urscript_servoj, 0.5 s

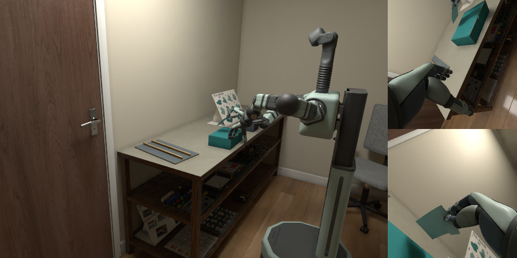R joints 74 32 67 106 -76 59 -143, 612 -107 976, 82 0 -57, 57 1 82, 0, tips 13 33 104, 17 43 106, 3 42 104, -11 40 102. L joints 152 72 32 136 50 7 -57, 407 252 947, -1 0 -100, -90 43 1, 81, tips 12 11 103, 18 -89 104, 3 -89 105, -11 -90 102. Torso joints 701. Base. Camera -21 1562 1413, 45 -84 -29, -88 -48 2
servoj([1.2908, 0.5660, 1.1759, 1.8452, -1.3342, 1.0383, -2.4971]) # right
rq_move(255) # right
set_thumb([0.013, 0.033, 0.104]) # right
set_index([0.017, 0.043, 0.106]) # right
set_middle([0.003, 0.042, 0.104]) # right
set_ring([-0.011, 0.040, 0.102]) # right
servoj([2.6530, 1.2642, 0.5600, 2.3781, 0.8644, 0.1187, -1.0018]) # left
rq_move(0) # left
set_thumb([0.012, 0.011, 0.103]) # left
set_index([0.018, -0.089, 0.104]) # left
set_middle([0.003, -0.089, 0.105]) # left
set_ring([-0.011, -0.090, 0.102]) # left
set_torso([0.701])
set_base([0.000, 0.000, 0.0000])

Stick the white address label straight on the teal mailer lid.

servoj([1.0731, 0.5160, 1.2693, 1.7594, -1.4157, 0.8996, -2.6121]) # right
set_thumb([0.013, 0.042, 0.102]) # right
set_index([0.017, 0.036, 0.103]) # right
set_middle([0.004, 0.039, 0.103]) # right
set_ring([-0.010, 0.039, 0.102]) # right
servoj([2.6567, 1.2643, 0.5612, 2.3786, 0.8674, 0.1156, -0.9998]) # left
set_thumb([0.013, 0.011, 0.103]) # left
set_index([0.018, -0.088, 0.104]) # left
set_ring([-0.011, -0.090, 0.103]) # left
set_torso([0.700])
